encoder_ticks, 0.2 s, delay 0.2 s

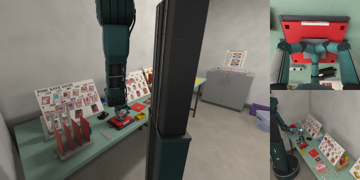R joints 78 10 74 -39 -85 -88, 85 -360 35, 1 1 -100, 97 22 1, 3, tips 0 -8 134, 7 4 136, -11 7 136. Torso joints 822. Base. Camera 59 439 559, -9 -93 -35, -100 9 1
2941,2167,2889,1600,1080,1050,3,0,-8,134,7,4,136,-11,7,136,822,0,0,2048

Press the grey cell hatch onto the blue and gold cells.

2941,2174,2848,1599,1106,1071,0,0,-6,132,-1,-1,130,-2,1,130,822,0,0,2048
